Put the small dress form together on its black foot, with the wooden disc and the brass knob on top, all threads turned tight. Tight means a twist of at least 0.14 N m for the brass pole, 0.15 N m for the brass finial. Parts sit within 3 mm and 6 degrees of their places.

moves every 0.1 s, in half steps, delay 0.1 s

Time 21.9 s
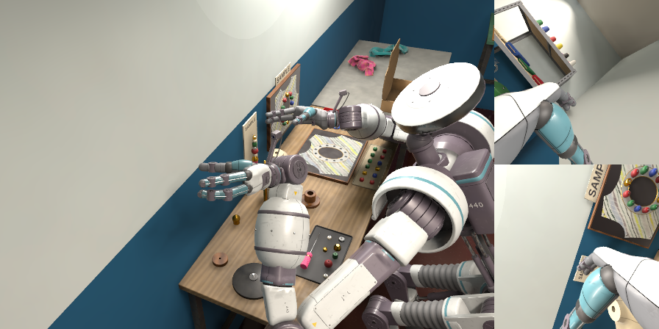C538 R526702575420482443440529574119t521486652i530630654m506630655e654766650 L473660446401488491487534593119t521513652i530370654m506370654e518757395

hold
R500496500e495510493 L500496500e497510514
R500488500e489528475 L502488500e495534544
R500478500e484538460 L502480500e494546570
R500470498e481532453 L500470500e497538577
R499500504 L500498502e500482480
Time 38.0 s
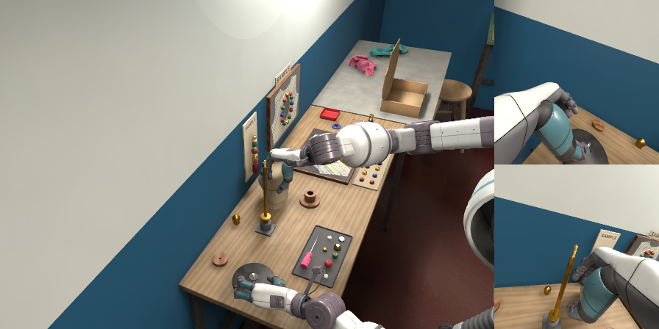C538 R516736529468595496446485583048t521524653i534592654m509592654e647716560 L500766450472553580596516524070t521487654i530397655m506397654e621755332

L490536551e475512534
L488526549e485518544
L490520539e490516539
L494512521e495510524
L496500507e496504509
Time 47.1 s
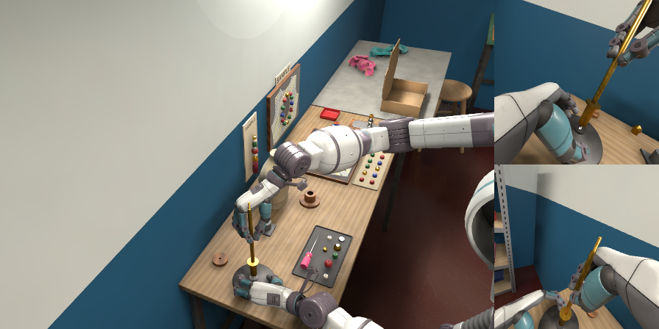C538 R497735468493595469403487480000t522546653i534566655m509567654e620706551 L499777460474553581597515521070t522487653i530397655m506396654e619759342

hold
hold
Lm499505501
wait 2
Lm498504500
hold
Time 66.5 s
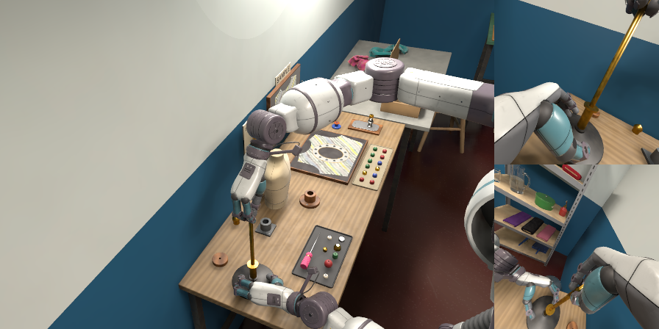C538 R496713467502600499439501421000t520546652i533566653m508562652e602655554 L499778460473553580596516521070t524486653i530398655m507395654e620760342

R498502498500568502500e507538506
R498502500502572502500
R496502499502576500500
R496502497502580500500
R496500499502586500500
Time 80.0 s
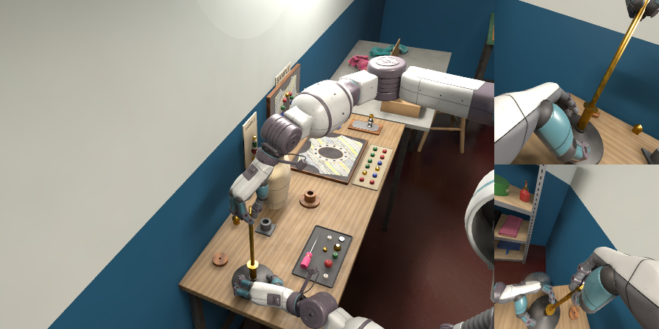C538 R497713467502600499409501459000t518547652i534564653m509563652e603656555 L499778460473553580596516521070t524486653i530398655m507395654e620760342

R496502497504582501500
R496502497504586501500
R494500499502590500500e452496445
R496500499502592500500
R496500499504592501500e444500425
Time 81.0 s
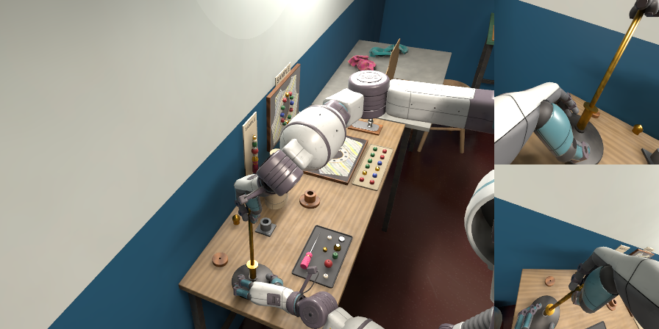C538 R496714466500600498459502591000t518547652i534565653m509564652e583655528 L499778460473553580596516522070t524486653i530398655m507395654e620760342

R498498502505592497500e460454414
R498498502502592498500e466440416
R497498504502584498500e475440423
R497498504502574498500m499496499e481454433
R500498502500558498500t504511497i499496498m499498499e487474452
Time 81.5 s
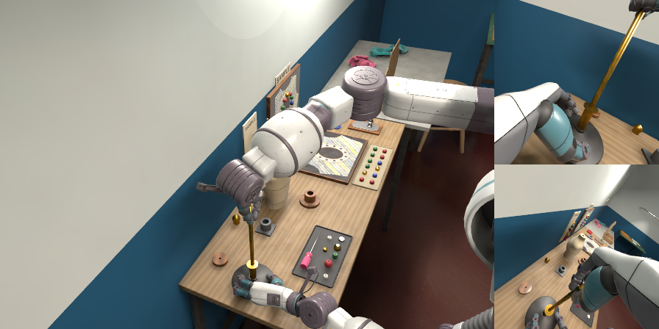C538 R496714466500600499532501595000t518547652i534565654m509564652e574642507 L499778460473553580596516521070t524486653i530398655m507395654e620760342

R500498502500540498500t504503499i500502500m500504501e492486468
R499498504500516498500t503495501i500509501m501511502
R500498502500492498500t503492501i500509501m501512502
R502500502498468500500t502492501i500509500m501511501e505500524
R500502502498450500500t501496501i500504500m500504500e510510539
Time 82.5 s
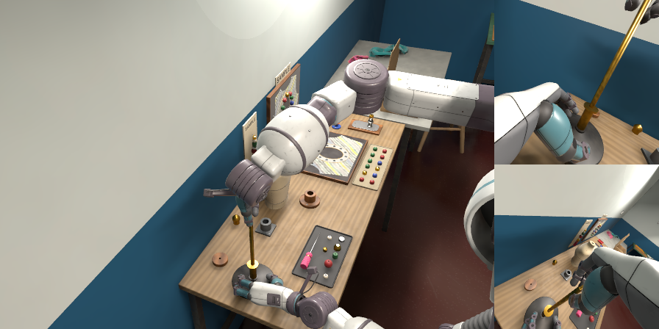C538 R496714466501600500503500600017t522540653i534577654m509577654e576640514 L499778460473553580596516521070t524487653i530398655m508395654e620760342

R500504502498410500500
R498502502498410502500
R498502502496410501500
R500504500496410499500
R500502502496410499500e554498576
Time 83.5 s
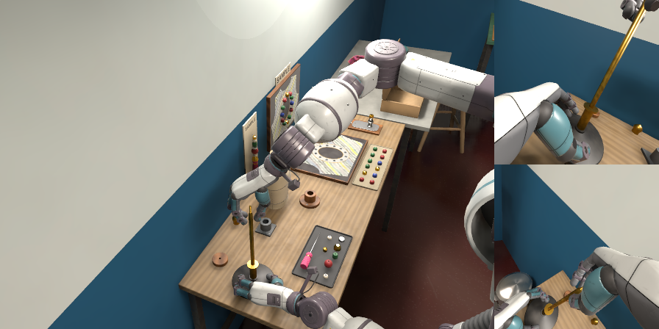C538 R496713466501600501400501496016t522540653i534577654m509576654e599642551 L499778460473553580596516521070t524487653i530398655m507395654e620760342

R496500501494430499500
R496502499496434499500
R498502500496436499500
R496500499496434499500
R496502499496432497500e484588478
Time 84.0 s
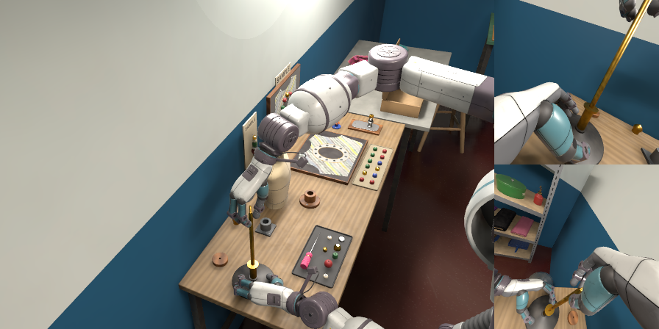C538 R496713466500600500422500437016t522540653i534577654m509576654e602648555 L499778461473553580596516521070t524487653i530398655m508395654e620760342

R496502499496428497500
R498504500496424497500
R496498499498424498500t500503500i500497500m500497500
R496500497500428498500t500505500i500496500m500495500
R498502498500442498500i500495500m500495500
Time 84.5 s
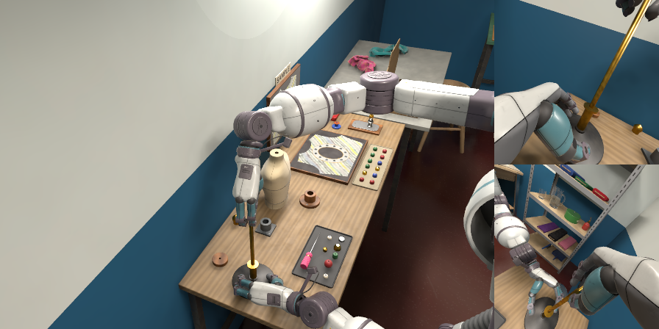C538 R496713467500600499477499403015t522540653i534576654m509576654e596664546 L499778461473553580596516521070t524487653i530398655m508395654e620760342

R498500498500458498500t500499500i500495500m500495500
R498500498501476496500i500495500m500495500
R496500497501490496500i500495500m500495500
Ri500495500m500495500
Rt500505499i499500500m500500499
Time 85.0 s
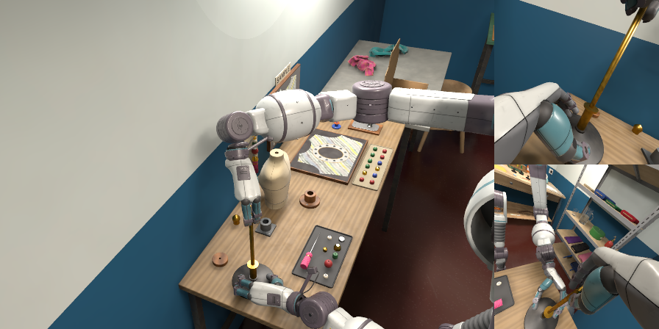C538 R496713466501600499510499401008t522540654i534568655m509567655e589665536 L499778460473553580596516521070t524487653i530398655m508395654e620760342

Rt500511497i499499498m499499498
R498502502500506500500t501516495i499496497m499497497
R498502500500516500500t501517495i499494498m499495498
R498500498500532500500e522496531
R498500498500550500500t502515495
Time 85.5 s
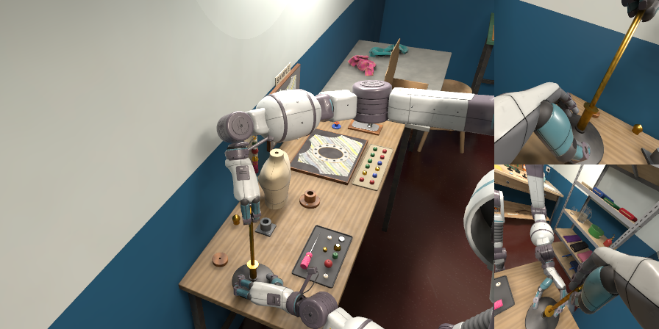C538 R496714467501600499505499400000t521545652i534566654m508563652e590666538 L499778460473553580596516521070t524487653i530398655m508395654e620760342

R498502498500566500500m500498499
R498502498500578500500t503515495i498494497m500497499e547476561
R498502498500580502500e541448557
R499502496500576502500i499494498m500498499
R498502498500570502500
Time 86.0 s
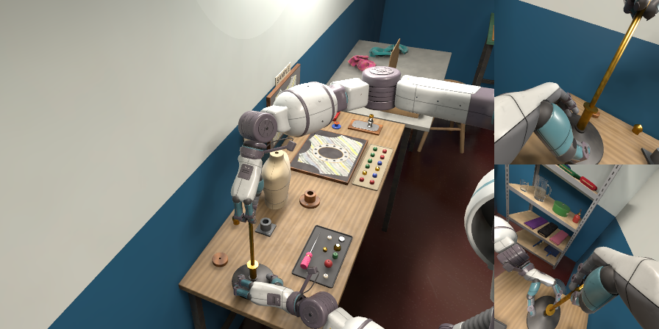C538 R496713467502600500449501414000t519546652i533566654m508561652e599659551 L499778460473553580596516521070t524486653i530398655m507395654e620760342

R498504498500568502500e516476520
R498504498500568502500e511518508
R496502497502572502500e502536498
R496502499502576500500
R496502497502578500500
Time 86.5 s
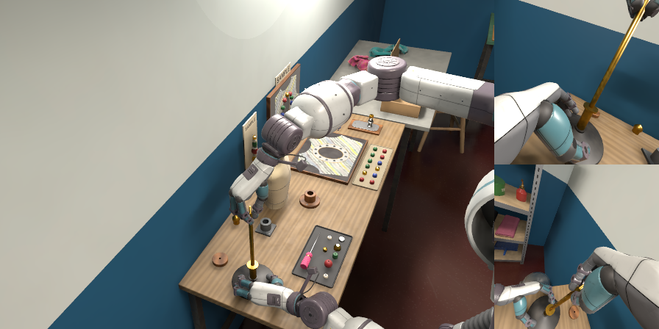C538 R497713467501600499408501461000t519546652i534565654m508562652e603657555 L499778460473553580596516521070t524486653i530398655m507395654e620760342

R496500497502582500500
R496500499504588501500e458494455
R496500499504592501500
R494500499504592501500e445496432
R496500499504592501500
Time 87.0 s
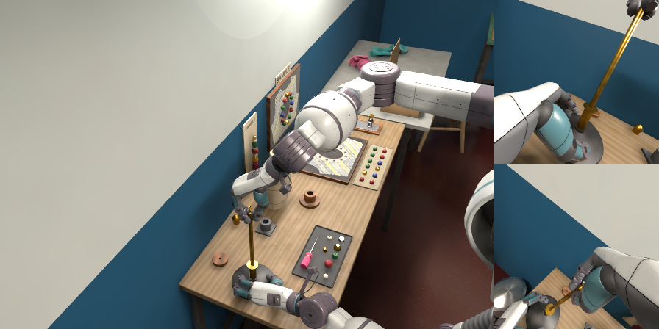C538 R497714466501600498406502535000t519546652i534565654m508562652e596657547 L499778460473553580596516522070t524486653i530398655m507394654e620760342

R496498499504592499500e443502417
R496498499505592497500e444480413
R496498501505592497500e446462413
R496498501504592499500e452454415
R498498502504592499500e458460416
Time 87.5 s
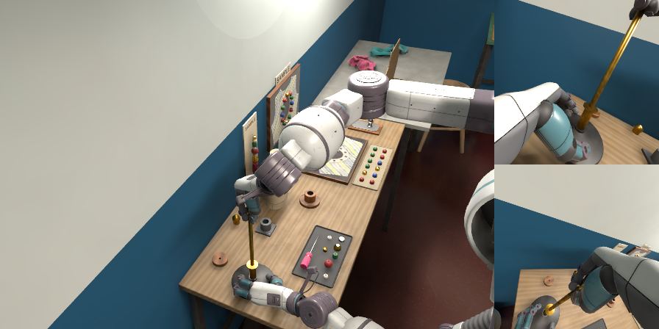C538 R496714466500600497455502589000t519547652i534565654m508562652e582654527 L499778460473553580596516522070t524486653i530398655m507394654e620760342

R498498502503590496500e464450415
R498498502503590496500e468440416
R497496504503582496500e475444423
R499496504502572498500m500497499e482460437
R499496504500554498500t503510497i498497498m500500499e489474455
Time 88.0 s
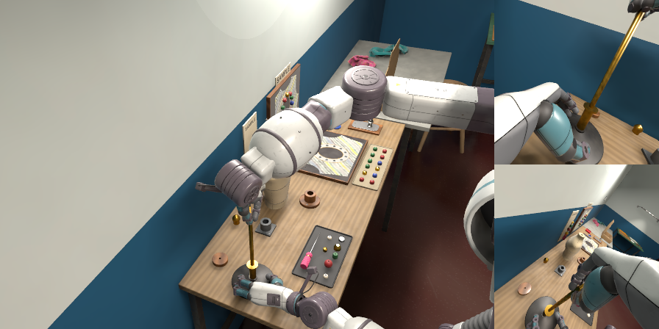C538 R496714466500600499540501592000t519547652i534565654m508562652e574642507 L499778460473553580596516522070t524486653i530398655m508394654e620760342

R500496502498536498500t503502500i500504500m501507502e492486470
R500496502498512498500t502494501i500508500m501511502
R499496504500488498500t502493501i501509500m501512502
R499500504500464498500t501493501i500508501m500511502e505502524
R500502500498446498500t500497501i500504501m500505501e510514541
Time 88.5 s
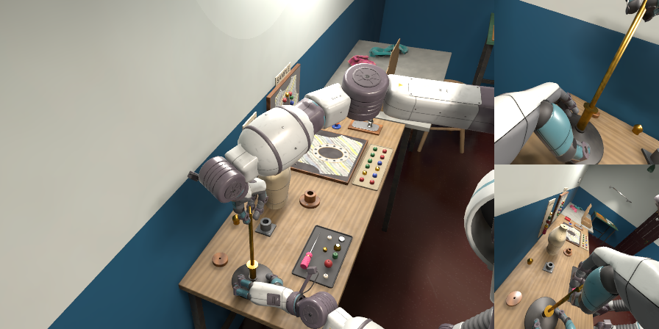C538 R496713466501600499560500580010t521542653i534573654m509573654e572637501 L499778460473553580596516521070t524486653i530398655m508395654e620760342

R500504500498430500500t500499500i499501500m500501500e517522559
R498500502498418500500e523506566
R500502500498412500500i500499500e528504573
R500502500498410500500m500499500e533508578
R500504500498410500500e538524585
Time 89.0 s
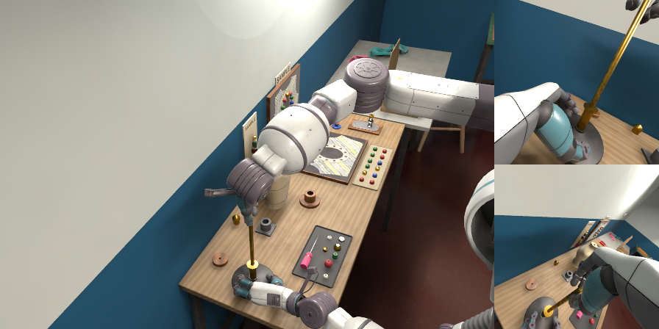C538 R496713466501600499500501600017t521539653i533577654m509577655e577640515 L499778460473553580596516521070t524486653i530398655m508395654e620760342

R500502502498410502500
R500506502498410502500
R498500502498410500500
R500504500496410499500e553494578
R500502502496410499500
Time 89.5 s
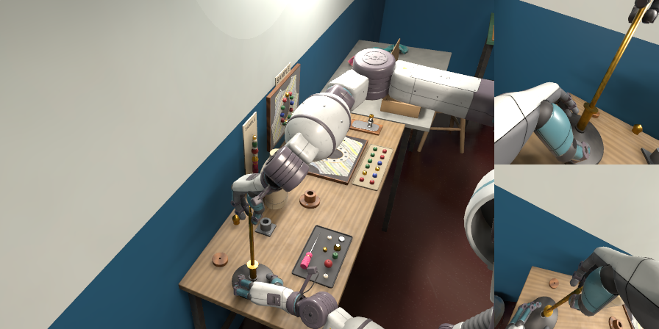C538 R496713466501600500426501568016t521539653i534576655m509576655e587641536 L499778460473553580596516521070t524486653i530398655m508395654e620760342

R500502502496410499500e555504570
R498504502496410499500
R498502502494414499500e543510550
R498502502494420499500
R496502501494426499500
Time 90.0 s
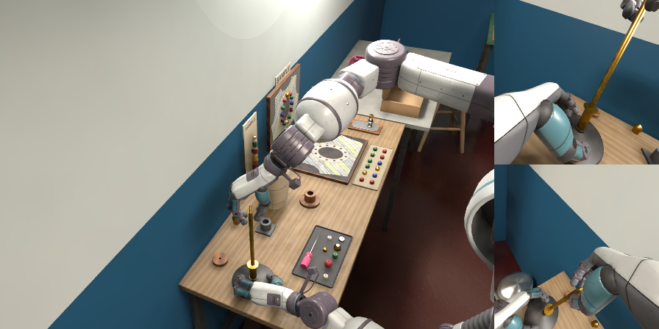C538 R496714466501600501400501493016t521539653i534576655m509576655e599642551 L499778460473553580596516521070t524487653i530398655m508395654e620760342

R496504501496430499500
R496502501496434499500e505528507
R498500500496436499500
R496500499496434497500e490566488
R496502499496432497500e483594474
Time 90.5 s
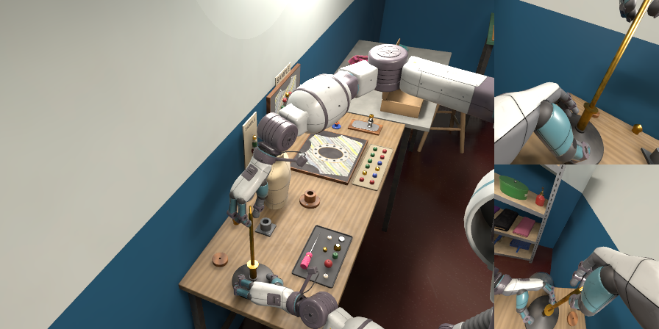C538 R496713466500600500424500435016t521539653i534576655m509576655e602648555 L499778460473553580596516521070t524487653i530398655m508395654e620760342

R496502499496428497500
R498502500498422498500i500499500m500499500
R496500499498424498500t500504500i500496500m500496500
R496502497498430498500i500495500m500495500
R498502498498446498500t500504500i500494500m500495500
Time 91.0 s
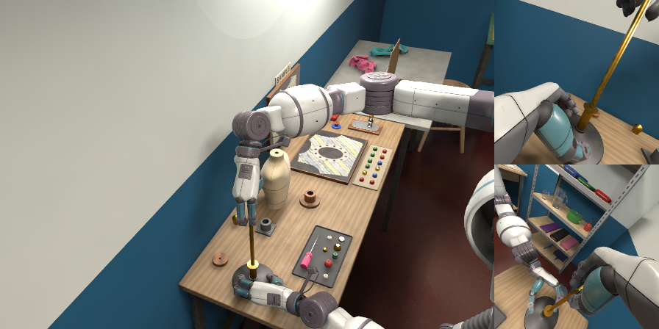C538 R496713467500600499480499402014t521540653i534575655m509575655e595665545 L499778461473553580596516521070t524487653i530398655m508395654e620760342

R498500498501462496500t500499500i500494500m500495500
R498500500501478496500i500494500m500495500
Ri500495500m500494500
Rt500506499i499499499m500499499
Rt501512497i499497498m499498498
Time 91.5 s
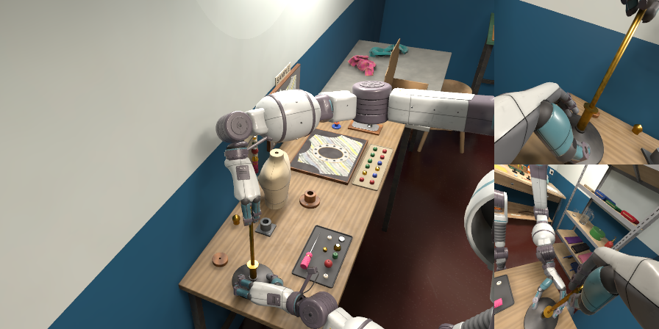C538 R496713466501600498511498401006t522540653i534566655m509566655e589666536 L499778460473553580596516521070t524487653i530398655m508395654e620760342

Rt501510497
R498502498500508500500t501508498
R498504498500520500500t501509498e512496519
R498504498500536500500t501511497i499496498m500499499
R498504498500552500500t502512497m500498499
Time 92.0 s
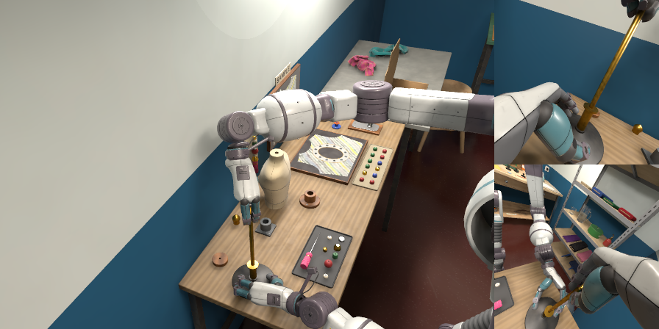C538 R496714467501600499504499400001t521544653i534566654m508565653e590665538 L499778460473553580596516521070t524487653i530398655m508395654e620760342

R498504498500568500500t502513496i498494498m500497499
R498504498500580500500t503515495e544468562
R498504498500580502500i498494498m500497499e539444557
R498504498500574502500
R498504498500570502500
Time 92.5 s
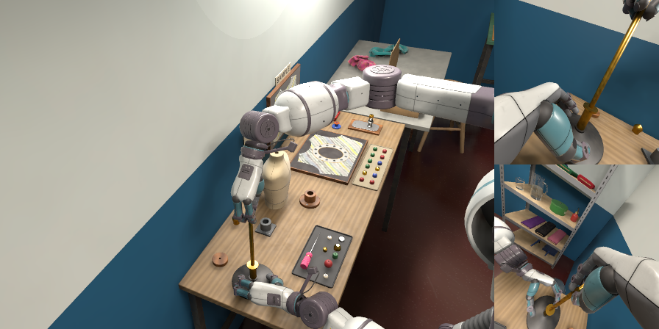C538 R496713467501600500446501416000t518546652i533565654m509564653e600659551 L499778460473553580596516521070t524486653i530398655m507394654e620760342

R496506497500568502500e515486517
R496504497500570502500e509530506
R496504499500572500500e501536496
R496504499502576500500
R496504499504580501500
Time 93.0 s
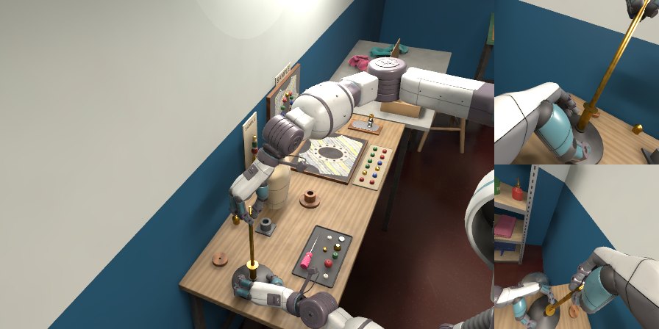C538 R496713467502600498407501463000t517546652i533564654m509564653e603657555 L499778460473553580596516521070t524486653i530398655m507394654e620760342

R496502499504584501500
R496502499502588500500e457496452
R494502499504592501500
R496502499504592501500
R496500499504592499500e442504423
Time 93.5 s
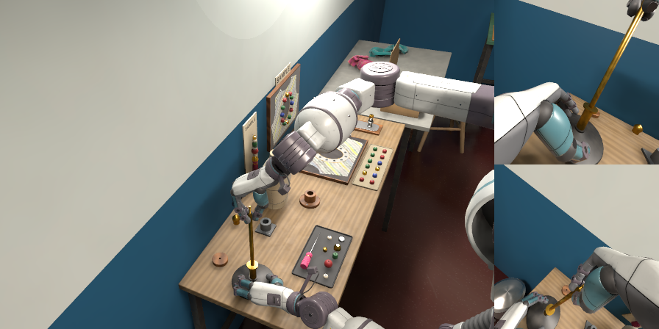C538 R496714466501600498408502538000t517547652i533564654m509564653e595657546 L499778460473553580596516521070t524486653i530398655m507394654e620760342

R496500501504592499500e443496417
R496500501504592499500e444474415
R496500499504592499500e448462414
R496500501505592497500e453458413
R496498501505592497500e458460414
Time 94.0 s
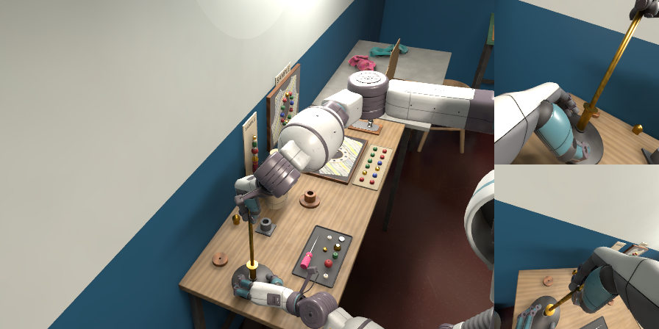C538 R496714466500600497465502594000t517547652i533564654m509564653e582654526 L499778460473553580596516522070t524486653i530398655m507394654e620760342

R498498502503592496500e464446415
R497498504502590498500e470438418
R497498504502580498500e478444426
R500498502500568498500i499494498m500496498e483462441
R499498504500550498500t505509498i499498499m500500499e488478457
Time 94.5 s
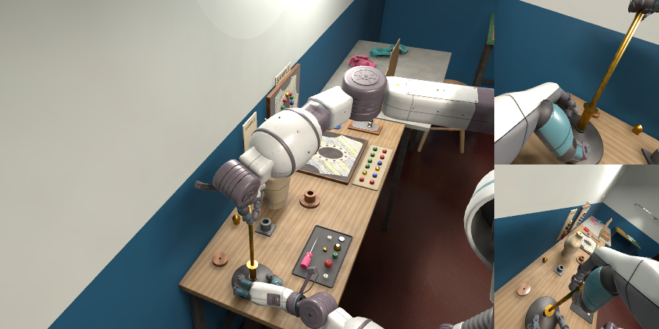C538 R496714466500600499543501590000t517547652i533565654m509564653e574642506 L499778460473553580596516521070t524486653i530398655m507395654e620760342

R499498504500532498500t504499500i500506500m500507500e493488474
R498498502500506498500t504493501i500507500m500511501
R500498502500484498500t503492502i501510501m500511502e502500509
R500498502498462498500t502493502i500509501m500507502e507504526
R500502502498444498500t501498501i500505501m500502501e512510543
